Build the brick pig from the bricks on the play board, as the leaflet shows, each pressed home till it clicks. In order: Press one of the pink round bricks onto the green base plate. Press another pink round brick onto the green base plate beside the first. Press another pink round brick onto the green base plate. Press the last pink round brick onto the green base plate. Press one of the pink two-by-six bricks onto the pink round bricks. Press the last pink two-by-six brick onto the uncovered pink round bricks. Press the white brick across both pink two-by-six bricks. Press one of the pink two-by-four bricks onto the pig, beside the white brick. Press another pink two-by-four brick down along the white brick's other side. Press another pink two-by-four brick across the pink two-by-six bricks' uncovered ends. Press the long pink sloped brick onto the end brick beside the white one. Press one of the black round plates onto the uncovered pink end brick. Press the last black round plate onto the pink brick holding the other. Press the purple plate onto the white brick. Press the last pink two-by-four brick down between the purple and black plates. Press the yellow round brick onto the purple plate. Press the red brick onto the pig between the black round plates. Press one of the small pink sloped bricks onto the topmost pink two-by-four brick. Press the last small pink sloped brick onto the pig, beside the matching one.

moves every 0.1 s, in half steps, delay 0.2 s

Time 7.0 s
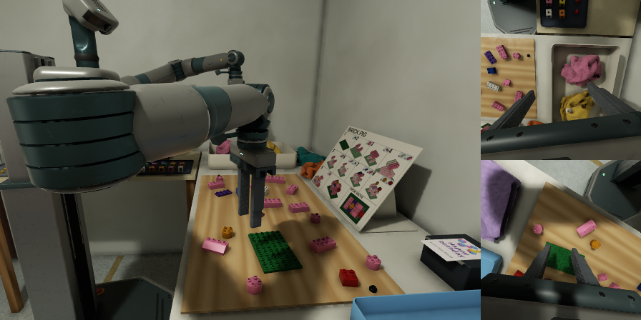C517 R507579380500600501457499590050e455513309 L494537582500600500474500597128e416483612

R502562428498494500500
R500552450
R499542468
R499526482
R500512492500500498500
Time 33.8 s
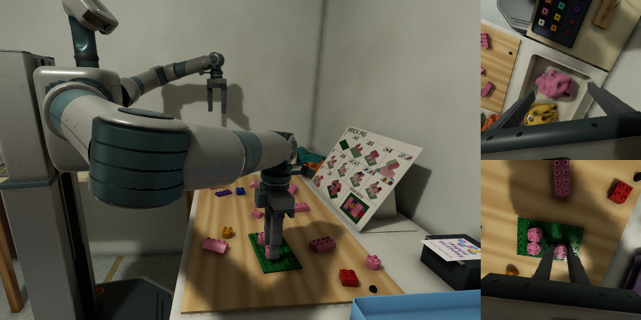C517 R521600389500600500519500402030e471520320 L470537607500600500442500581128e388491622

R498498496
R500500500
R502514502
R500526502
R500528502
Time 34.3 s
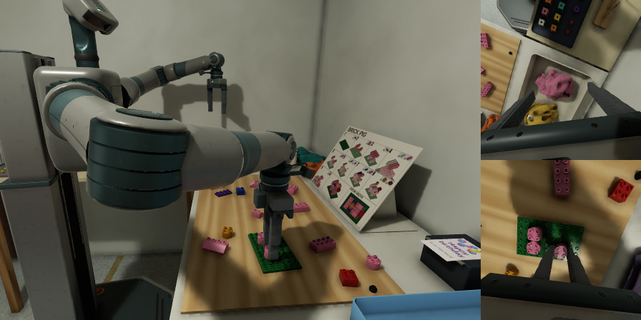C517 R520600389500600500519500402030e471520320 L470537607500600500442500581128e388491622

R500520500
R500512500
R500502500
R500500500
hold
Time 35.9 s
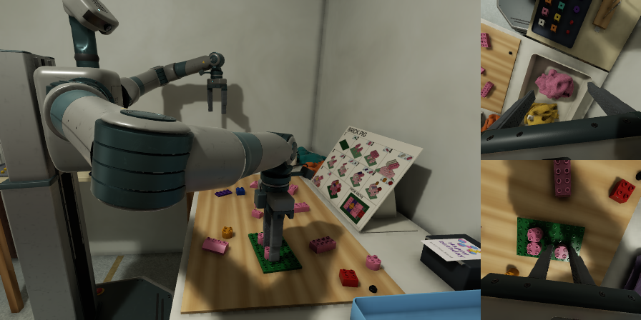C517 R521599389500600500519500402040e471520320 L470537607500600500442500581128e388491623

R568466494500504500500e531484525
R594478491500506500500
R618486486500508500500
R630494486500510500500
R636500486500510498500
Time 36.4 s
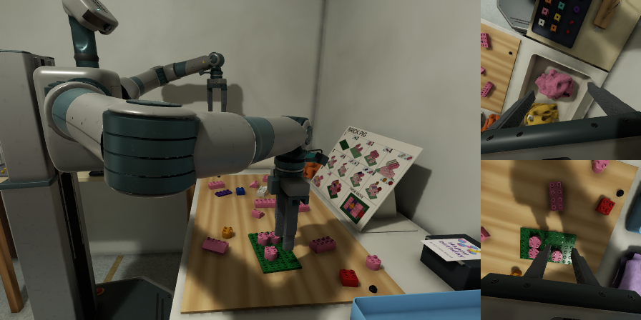C517 R533591388499600500517500401050e477517325 L470537607500600500442500581128e388491622

R640504485498510498500
R640508485498510496500
R638508485498510498500
R628510486500510496500
R612510486500508498500
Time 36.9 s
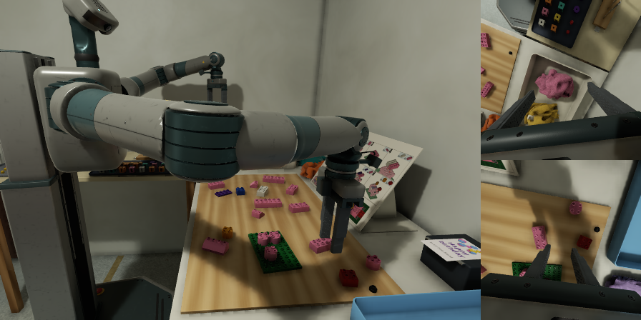C517 R561592385499600500510501400050e491518341 L470537607500600500442500581128e388491623

R586510489498506496500
R558508492498504496500
R532504495
hold
hold
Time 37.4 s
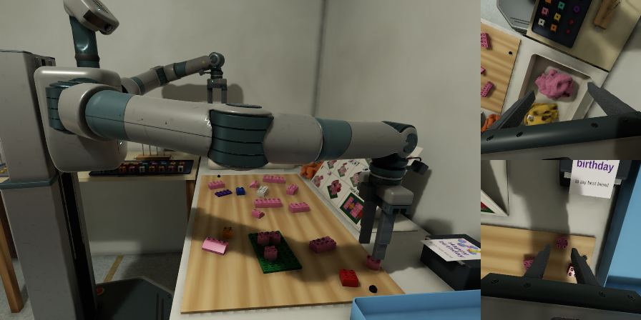C517 R581594383499600500505500400050e500520357 L470537607500600500442500581128e388491623

hold
hold
R498518502
R498534502
R498548502
R498546500
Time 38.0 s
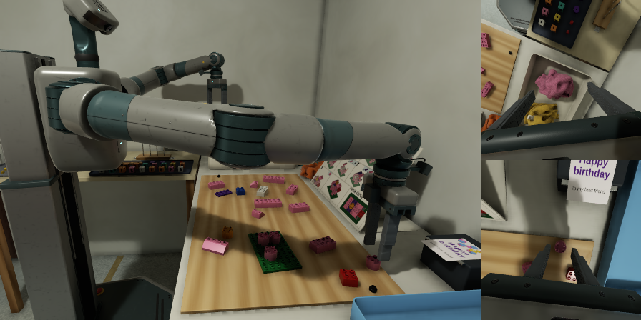C517 R582595383500600500505500400050e501521358 L470537607500600500442500581128e388491623

R496532498
R498514498500500500468
hold
hold
hold
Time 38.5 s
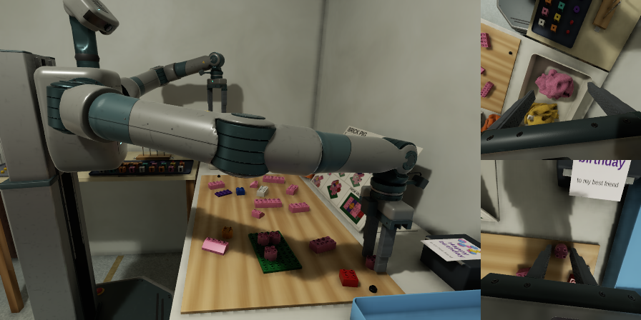C517 R582603383500600500505500400030e501524359 L470537607500600500442500581128e388491623

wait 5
R496500498
hold
hold
hold
R496486500
R494472500
R480456503
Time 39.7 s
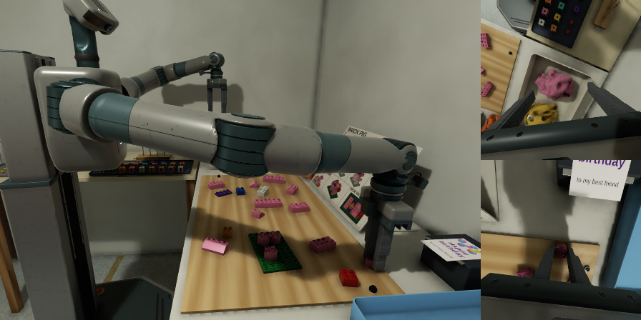C517 R582603383500600500505500400030e501524359 L470537607500600500442500581128e388491623

R458448503500498500500e485468460
R424446508500494500500
R394448511502492502500
R368460516502490502500
R355474519502488502500
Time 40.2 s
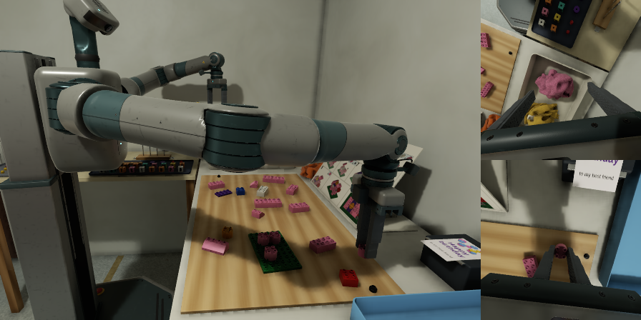C517 R572593384501600499507499400030e495518347 L470537607500600500442500581128e388491623

R347488521502488502500
R345498521502488502500
R355504519500490504500
R372510516500490504500
R404512513
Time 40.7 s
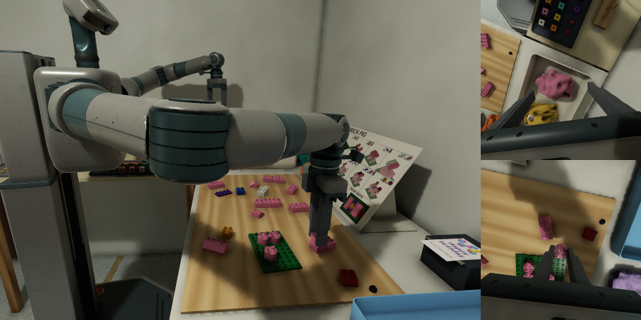C517 R542590388501600500515499401030e481517329 L470537607500600500442500581128e388491622

R432514510502494502500
R462510505
hold
hold
hold
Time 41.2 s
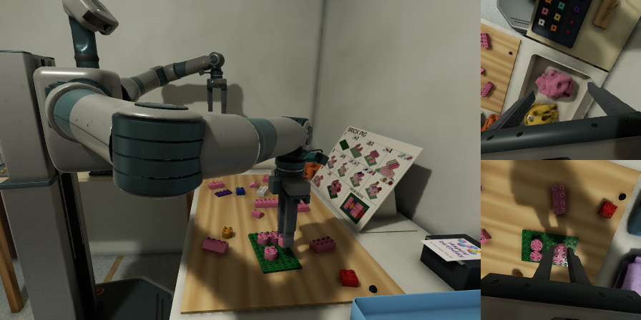C517 R529593390500600500519500402030e475518324 L470537607500600500442500581128e388491622

hold
R498510500e506496506
R500522500
R500538498500498500500
R500546496
R498536498
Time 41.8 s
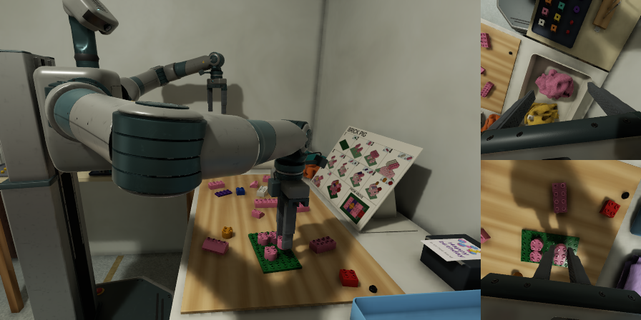C517 R529596390500600500519500402030e476518324 L470537607500600500442500581128e388491622

R496520500
R492506504
R490504504
R492500498
R494498494
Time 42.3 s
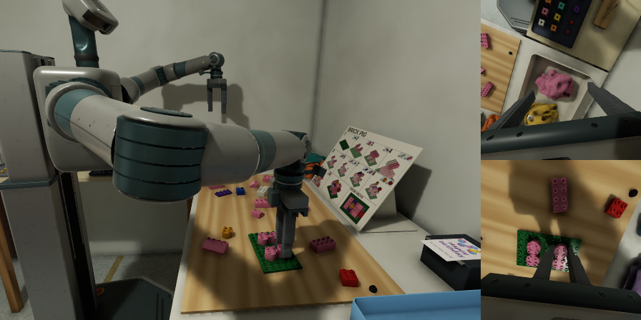C517 R528600390501600500520500402030e476520324 L470537607500600500442500581128e388491623

R498498496
R500502500
R502514502
R500526502
R500528500
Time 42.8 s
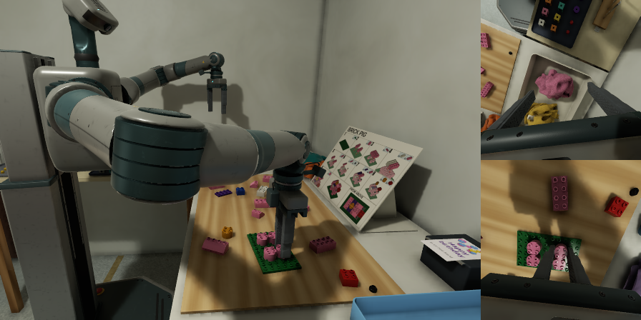C517 R528600390500600500520500402030e476520324 L470537607500600500442500581128e388491622

R500522500
R500512500500500500500
R500504500
R500502500
hold
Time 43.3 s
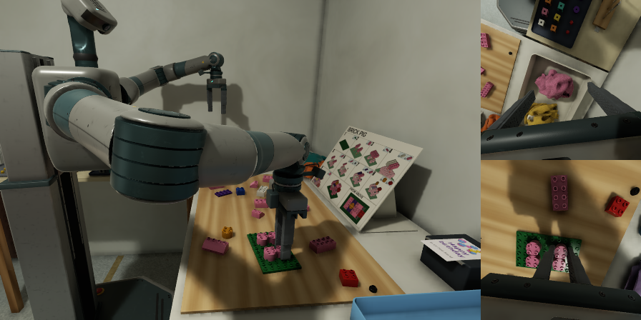C517 R528601390500600500520500402030e476520324 L470537607500600500442500581128e389491622

hold
hold
R500502502
hold
R500500502500500498510
R500498502
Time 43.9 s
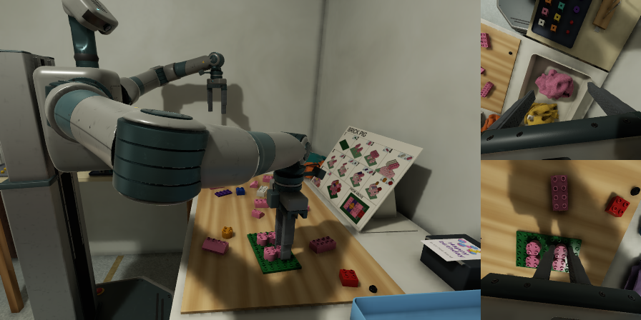C517 R528601390499600500520500402030e476520324 L470537607500600500442500581128e388491622

hold
hold
R498482500
R498462500
R498448510500494500500
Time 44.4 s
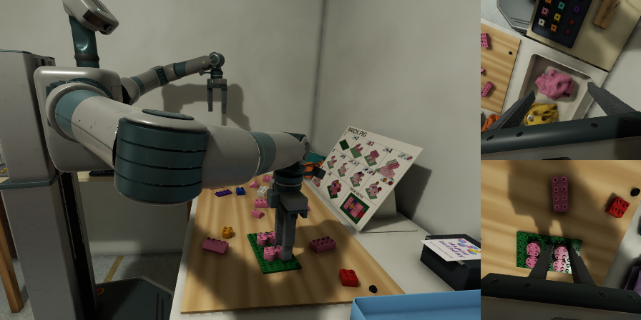C517 R528601390500600500520500402040e476520324 L470537607500600500442500581128e388491623

R499448528500484500500
R498458558500466500540
R497472592500448500540e556492556
R496482622500432500540e573490578
R495490642500420500540
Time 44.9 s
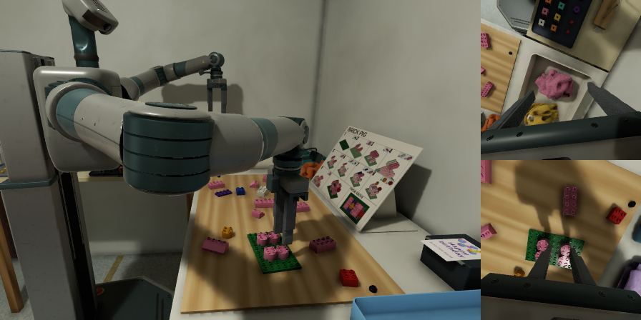C517 R528592398500600500535500406073e480518328 L470537607500600500442500581128e388491623

R493496652500412500533
R493498656500410500500
R493502656500410500500
R495506658502410500500
R495508652502414500500
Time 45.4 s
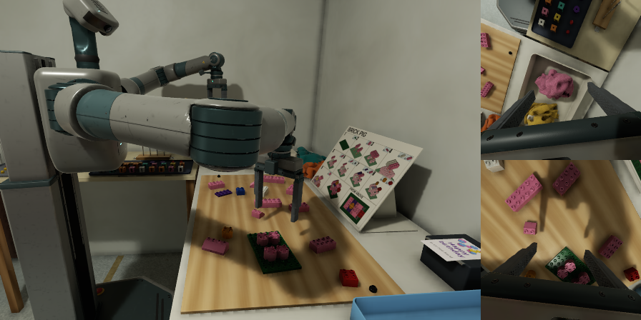C517 R527591429500600499583499444115e497518350 L470537607500600500442500581128e388491622

R495508642502420500500e550504626
R494508620502430500500
R495508598502444500500
R496508572502458500500
R498506548502472500500
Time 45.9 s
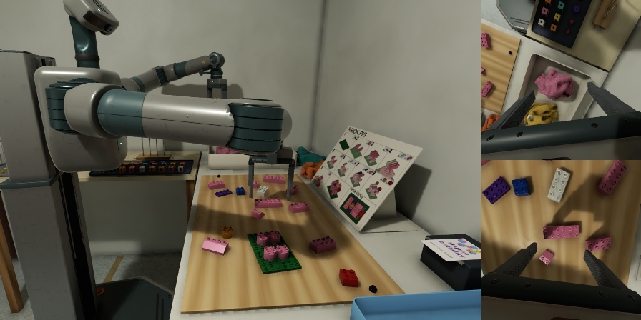C517 R527593458500600500600500496115e507519375 L470537608500600500442500581128e388491622

R499504526500484500500
R498502512500492498500
hold
hold
hold
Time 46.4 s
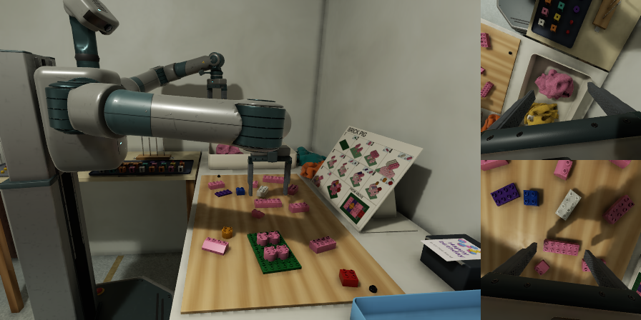C517 R527594464500600499600500509115e509519382 L470537608500600500442500581128e388491622

hold
hold
R500498496
hold
hold
R500498496
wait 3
R498516494
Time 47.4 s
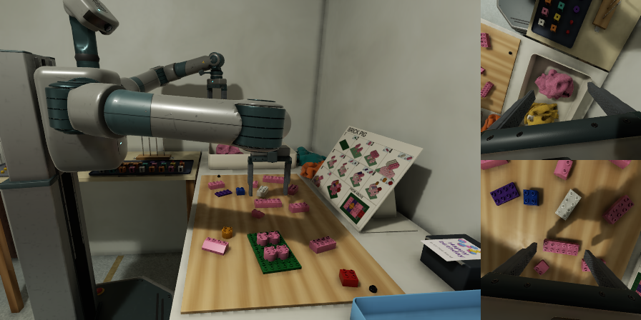C517 R527594464500600500600500509115e509519381 L470537608500600500442500581128e388491623

R500534492
R498546492
R500546496
R498532498
R498516498502500500468
hold
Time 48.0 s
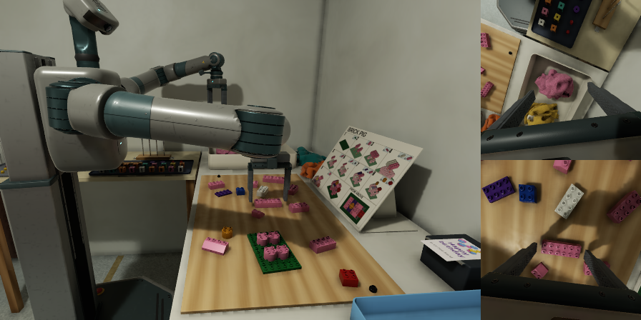C517 R527601463500600500600500509115e508524381 L470537608500600500442500581128e388491623

hold
R498498498500500500500
hold
hold
hold
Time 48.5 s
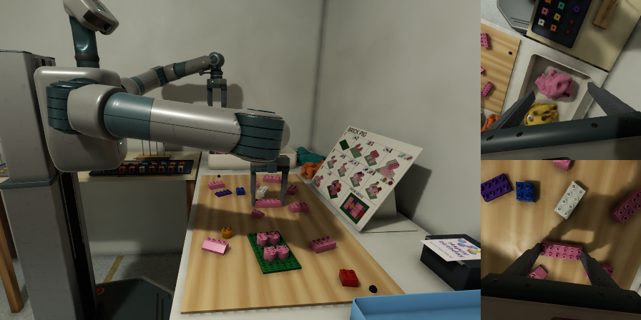C517 R527603463500600500600500509094e508524381 L470537608500600500442500581128e388491623

R500480498
R500460494500502500500
R497444480500512500500
R493440456500526500500
R490446424500548500500
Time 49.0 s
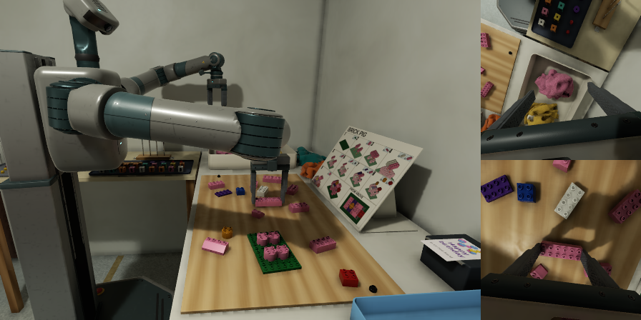C517 R527599463500600500600500508094e508522380 L470537608500600500442500581128e388491623

R486456392500566500500
R482470369500580502500e458484381
R481482353500590502500e448486374
R479492349500594502500
R479498345500596500500
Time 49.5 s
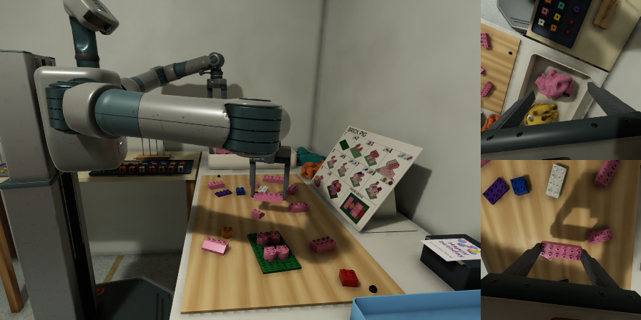C517 R525590445500600500595500468094e501517359 L470537607500600500442500581128e388491623

R479502345498596500500
R479506347498596500500
R481510359498588502500
R482512377500578502500e423498414
R487512406500560500500
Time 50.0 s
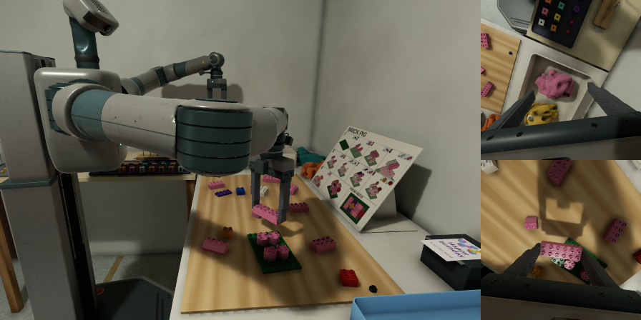C517 R521590416500600500558500419094e488517337 L470537607500600500442500581128e388491622

R490512434498542500500
R493508464498522500500
R497504484
hold
hold
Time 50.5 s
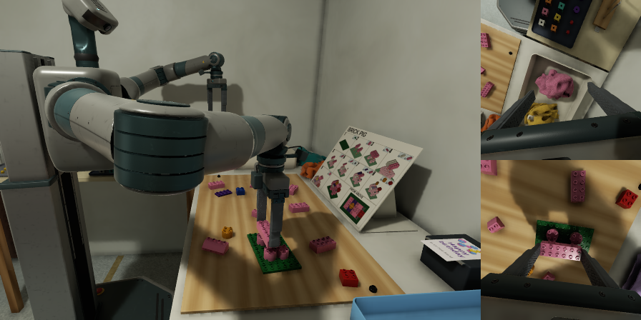C517 R519593397500600500520500402094e476517324 L470537607500600500442500581128e388491623

R498498498
hold
hold
R498498500
R498498502
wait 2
